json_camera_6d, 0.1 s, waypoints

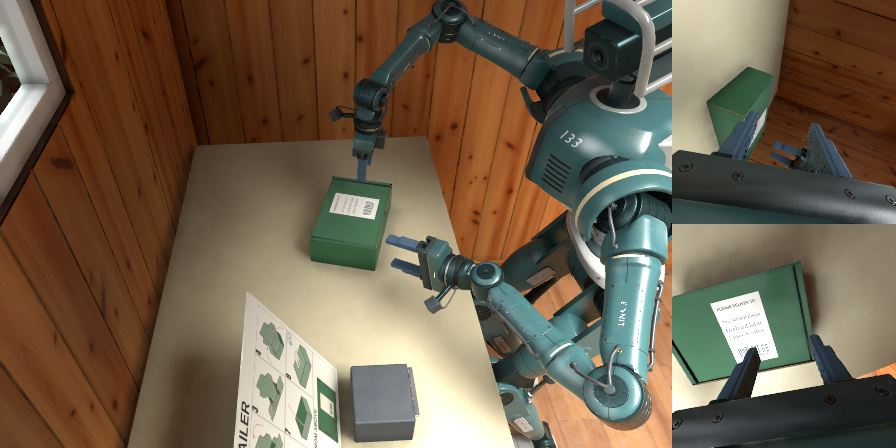R 71 -138 1417, -3 72 69, 23 -67 71, 60. L 125 60 1202, -79 -25 56, -22 -74 -64, 60. Base. Camera 1023, -2 -73 -69
{"right": {"position": [0.071, -0.138, 1.417], "rotation": [-0.972, -0.179, 0.151, 0.233, -0.666, 0.708], "gripper": 0.060}, "left": {"position": [0.125, 0.060, 1.202], "rotation": [-0.568, 0.627, -0.533, -0.216, -0.739, -0.638], "gripper": 0.060}, "base": [0.000, 0.000, 0.000]}

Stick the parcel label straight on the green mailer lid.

{"right": {"position": [0.121, -0.181, 1.432], "rotation": [-0.973, -0.175, 0.152, 0.231, -0.668, 0.708], "gripper": 0.060}, "left": {"position": [0.126, 0.059, 1.203], "rotation": [-0.566, 0.626, -0.537, -0.214, -0.740, -0.638], "gripper": 0.060}, "base": [0.000, 0.000, 0.000]}
